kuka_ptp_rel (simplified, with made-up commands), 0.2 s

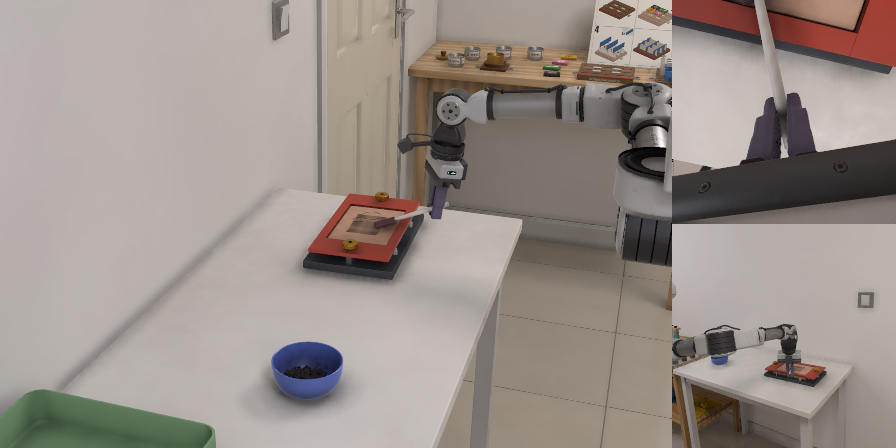R joints 90 103 -97 92 105 -77 -28, 657 -375 71, 11 5 -99, 47 -89 1, 8. Torso joints 574. Base. Camera 276 1358 825, 30 -86 -41, -95 -33 0

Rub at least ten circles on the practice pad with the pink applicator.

PTP_REL {A1 -2.33, A2 0.42, A3 -0.35, A4 -0.58, A5 0.04, A6 0.06, A7 1.72}
GRIP(0.0)
